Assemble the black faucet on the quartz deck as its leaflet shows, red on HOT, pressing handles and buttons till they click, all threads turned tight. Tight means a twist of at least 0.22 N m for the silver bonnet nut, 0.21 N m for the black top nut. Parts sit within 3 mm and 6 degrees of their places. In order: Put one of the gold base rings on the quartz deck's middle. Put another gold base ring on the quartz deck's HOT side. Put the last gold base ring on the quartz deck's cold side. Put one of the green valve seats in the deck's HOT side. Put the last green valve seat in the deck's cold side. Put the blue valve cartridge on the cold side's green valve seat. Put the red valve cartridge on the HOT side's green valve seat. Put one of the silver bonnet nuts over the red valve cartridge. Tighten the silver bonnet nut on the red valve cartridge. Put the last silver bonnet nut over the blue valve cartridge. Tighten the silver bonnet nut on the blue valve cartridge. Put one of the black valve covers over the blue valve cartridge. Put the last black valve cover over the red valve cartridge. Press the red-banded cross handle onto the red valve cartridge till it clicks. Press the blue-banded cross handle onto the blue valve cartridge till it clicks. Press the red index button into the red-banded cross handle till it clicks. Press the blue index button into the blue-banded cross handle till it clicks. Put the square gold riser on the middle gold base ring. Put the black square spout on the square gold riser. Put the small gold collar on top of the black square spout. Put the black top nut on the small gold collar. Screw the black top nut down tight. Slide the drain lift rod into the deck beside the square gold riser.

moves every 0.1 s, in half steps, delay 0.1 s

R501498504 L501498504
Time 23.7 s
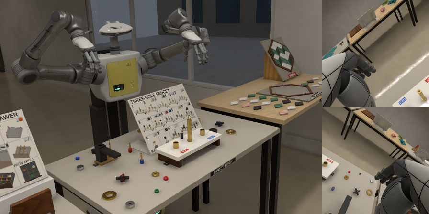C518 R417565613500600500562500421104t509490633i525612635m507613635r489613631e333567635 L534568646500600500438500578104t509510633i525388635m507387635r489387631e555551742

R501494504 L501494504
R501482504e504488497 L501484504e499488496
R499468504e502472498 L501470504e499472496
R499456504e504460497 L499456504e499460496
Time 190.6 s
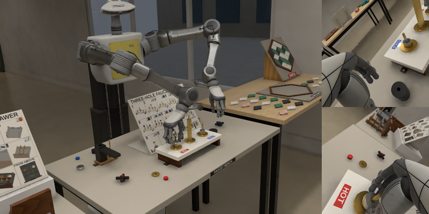C518 R507656606499600500419499441030t514523634i527571635m506568634r489547560e451561620 L569647681500600499466500594061t512488634i525410635m507410635r489457571e576541773

Rt500498499i500507500m500507500r500499503 L576458544502490500500e492478552
Rt499496499i499509500m500513501r500499506 L582478545500490500500e495494541
Rt499494500i499508500m500512502r500499506 L584490545500490498500e496500535
R498496500t499497500r500499506 L576496542500492498500
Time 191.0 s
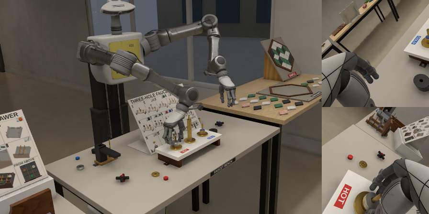C518 R507656606500600500419500442039t514521634i526578635m506575634r489546563e451561620 L586637690499600500460500592061t512488634i525410635m507410635r489457571e574535786

R496478501r500498505 L558498533500494500500
R496460499t500501500r500498504 L538496522502494500500
R493454495 L516496512502496498500
R486454486500496500500e489470492
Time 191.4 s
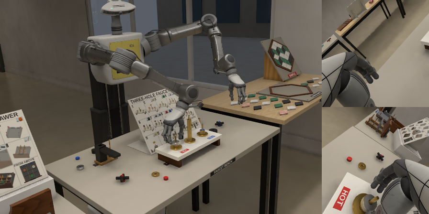C518 R507652606500600500419499441048t513518634i526582635m506582635r489544570e450558619 L600637697499600500455500589061t512488634i525410635m507410635r489457571e573534790

R472462462500490500500e473468482
R455472438500486500500e455472473
R441478426502482500500e440478465
R431478424502478500500e427476463
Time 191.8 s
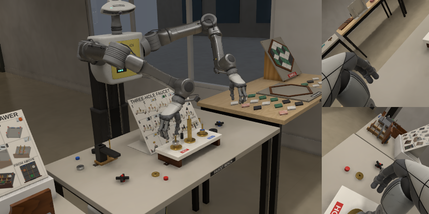C518 R501644598500600499423500436048t513518634i526582635m506582635r489543571e443551615 L601637698500600500455500589061t512488634i525410635m507410635r489457571e573534791

R419482436500474500500e419474465
R407486450498470500500e403474465
R401490465500470498500e398472470
R395496479500468500500
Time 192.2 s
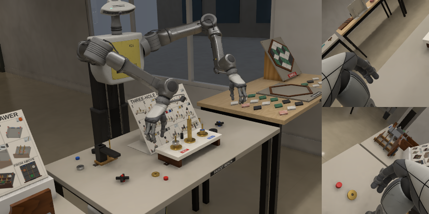C518 R485640584500600500437499422048t513518634i526582635m506582635r489543571e424544606 L601637698500600500455500589061t512488634i525410635m507410635r489457571e573534791

R393498487500468500500 L498498500
R392500493500468500500
R392500493500468500500
R392498493502468500500
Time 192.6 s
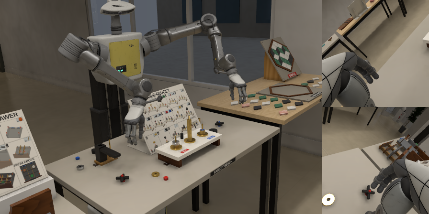C518 R462640580500600499458499409048t513518634i526582635m506582635r489543571e398540603 L601637698500600500455500589061t512488634i525410635m507410635r489457571e573534791

R392500495502468500500
R394500495500468500500
R393500493500468500500
R392502495502468500500
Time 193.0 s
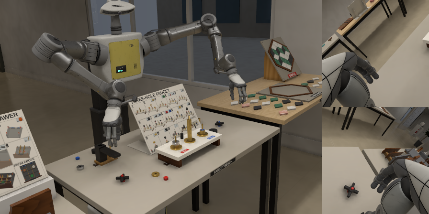C518 R439640579500600500482499402048t513518634i526582635m506582635r489543571e370538606 L600637698500600500455500589061t512488634i525410635m507410635r489457571e573534790

R395510503502468498500e377508553
R396520511500468498500e392510556
R407534523500472498500e417508550
R417548538500476500500
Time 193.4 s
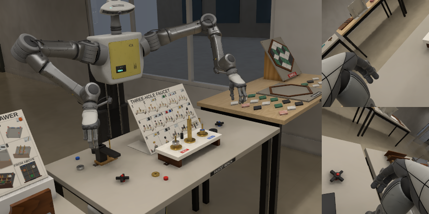C518 R416642579500600500507500400048t513518634i526582635m506582635r489543571e343539617 L600637698500600500455500589061t512488634i525410635m507410635r489457571e573534790

R431560548500480500500
R442566554502484498500
R448568555502486498500
R452564552502488500500
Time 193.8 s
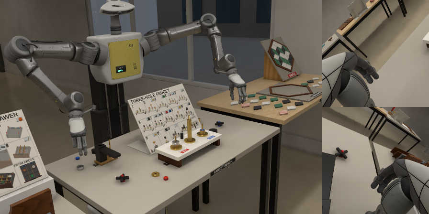C518 R401655589500600499523500403048t513518634i526582635m506582635r489543571e333541624 L600637698500600500455500589061t512488634i525410635m507410635r489457571e573534790

R464550542502490500500
R476532528500492500500
R486516514
R495504505
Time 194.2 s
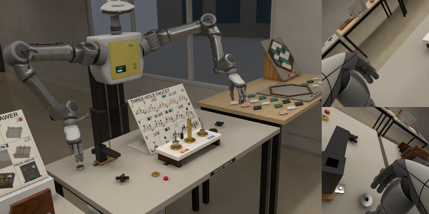C518 R393666598500600500531500405048t513518634i526582635m506582635r489543571e332546624 L600637698500600500455500589061t512488634i525410635m507410635r489457571e573534790

hold
hold
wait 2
R502498500
R504498499
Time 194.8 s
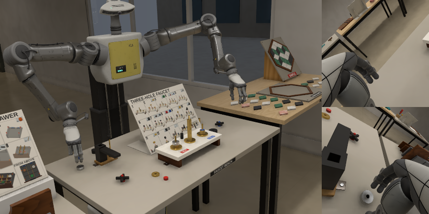C518 R392667599500600500531500405048t513518634i526582635m506582635r489543571e332546624 L600637698500600500455500589061t512488634i525410635m507410635r489457571e573534790

hold
hold
R500498500
hold
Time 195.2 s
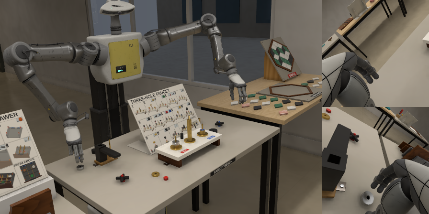C518 R393666598500600500531500405048t513518634i526582635m506582635r489543571e332546624 L600637698500600500455500589061t512488634i525410635m507410635r489457571e573534790

R500502498
R504516487
R507526481
R505528481
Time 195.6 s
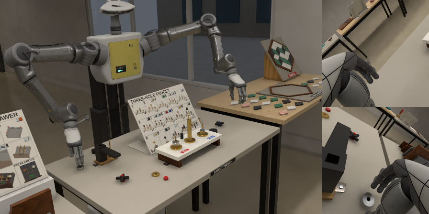C518 R393669596500600500531500405048t513518634i526582635m506582635r489543571e333547623 L600637698500600500455500589061t512488634i525410635m507410635r489457571e573534790

R502528489
R499526496
R500520500
hold
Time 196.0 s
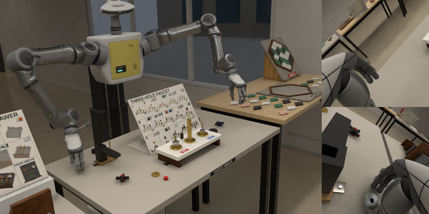C518 R394675593500600500531500405048t513518634i526582635m506582635r489543571e337552620 L600637698500600500455500589061t512488634i525410635m507410635r489457571e573534790

R498502502
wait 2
Rt500502500i500498500m500498500
Rt501505500i500495500m500495500
hold
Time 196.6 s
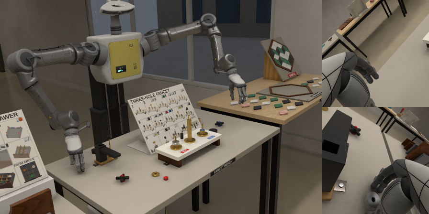C518 R394676594500600500531500405046t513519634i526581635m506581635r489543571e337553619 L600637698500600500455500589061t512488634i525410635m507410635r489457571e573534790

Rt501504500i500495500m500495500
Rt501503500i500495500m500495500
Rt500503500i500495500m500495500
Rt500503500i500495500m500495500
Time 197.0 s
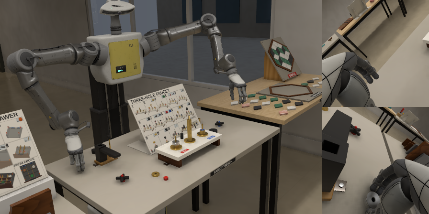C518 R394676594500600500531500405034t514524634i526575635m506575635r489543571e337553619 L600637698500600500455500589061t512488634i525410635m507410635r489457571e573534790

Rt500503500i500495500m500495500
Rt500500501i500495500m500495500
Rt500501500i500499500m500499500
Rt501514497i499495498m500495498r500500499
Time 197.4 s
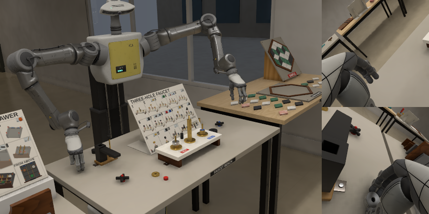C518 R394676593500600500531500405030t514524635i526570636m506570636r489543571e337553619 L600637698500600500455500589061t512488634i525410635m507410635r489457571e573534790

Rt503525493i498491497m500492496r500500497
R500494502t503530491i498487496m500488495
R500478502t502527492m500488495r500500497
R502462502t503528491i498485495m500486494r500500497
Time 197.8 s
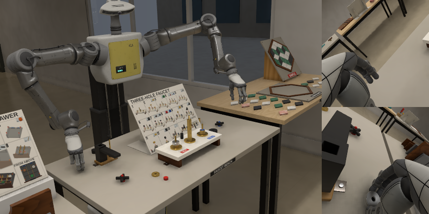C518 R394675594500600500531500405026t515528634i526571635m507570635r489543568e337553619 L600637698500600500455500589061t512488634i525410635m507410635r489457571e573534790

R508452499500498500500t502528491m499486494r500500497
R517440493500494500500t502528491r500500497
R530424487500490500500t503528491r500501497
R540410483500490498500t503528491r500501497
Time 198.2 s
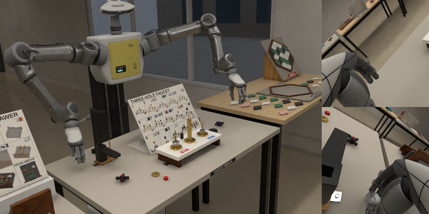C518 R397664592499600500534500406026t515527634i525570635m506569635r489543564e334547623 L600637698500600500455500589061t512488634i525410635m507410635r489457571e573534790

R543402481500488498500t502528491m500487495
R543400481500488500500t502528491r500501498
R543398481500488500500t502528491
R544400483500488500500t502528491r500501499
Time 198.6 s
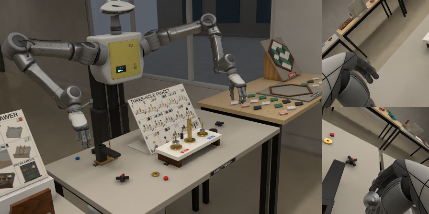C518 R406643588500600500542500409026t515527634i525570635m507570635r489545561e329538629 L600637698500600500455500589061t512488634i525410635m507410635r489457571e573534790

R544400483500488500500t502528491i498486496r500502499
R544400483498488500500t502528491
R548402484498486500500t502528491
R557408489500482500500t502528491
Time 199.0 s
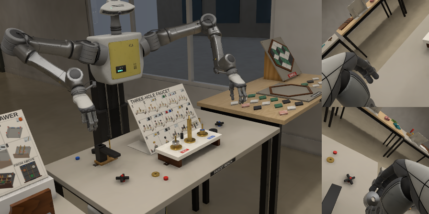C518 R416621583500600500550500413026t515527634i525570635m507570635r489547560e327533633 L600637698500600500455500589061t512488634i525410635m507410635r489457571e573534790

R573422498500476500500t502528491
R586438508500472500500t502528491
R597462521500468500500t502528491e559488454
R602482530498464500500t502528491e569492448
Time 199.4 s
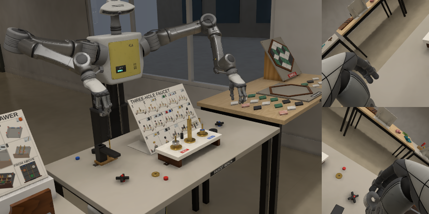C518 R433606583500600500566500425026t515527634i525570635m507570635r489547560e332531628 L600637698500600500455500589061t512488634i525410635m507410635r489457571e573534790

R603490534498462500500t502528491e575494449
R601498536500462500500t502528491e579496451
R603496538500462498500t502528491e584494454
R603498538500462498500t502528491
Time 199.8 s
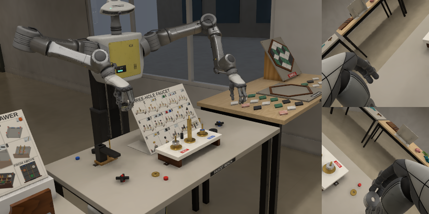C518 R456605590499600500584501446026t515527634i525570635m507570635r489547560e348529618 L601637698500600500455500589061t512488634i525410635m507410635r489457571e573534790

R601498536500462498500t502528491
R603498536500462498500t502528491
R603498536500464498500t502528491
R601498536500464498500t502528491e606488481
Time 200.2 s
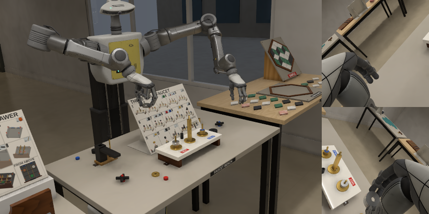C518 R479605598499600500596501473026t515527634i525570635m507570635r489547560e367528609 L601637698500600500455500589061t512488634i525410635m507410635r489457571e573534790

R601496536500462498500t502528491
R601496536500462500500t502528491
R601498536500464500500t502528491
R601500538500464498500t502528491
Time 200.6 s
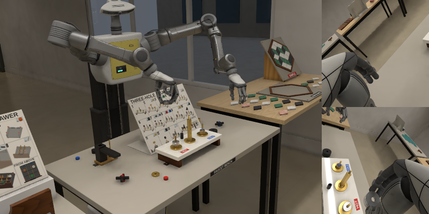C518 R502605605499600500600501501026t515527634i525570635m507570635r489547560e390525606 L601637698500600500455500589061t512488634i525410635m507410635r489457571e573534790

R600506540500462498500t502528491
R595514545500464498500t502528491
R582532554500466498500t502528491e599546510
R569548560500470498500t502528491
